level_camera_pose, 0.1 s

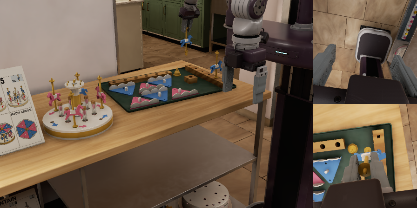R 150 417 1961, -14 96 23, 86 0 51, 21. L 218 359 892, 0 100 0, -58 0 81, 94. Base. Camera 1466, -1 40 92, 100 2 0
R538604740486596523586500551021 L554590473500600500442500581094 B500500500

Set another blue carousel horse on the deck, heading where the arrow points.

R529604726486597522583500555011
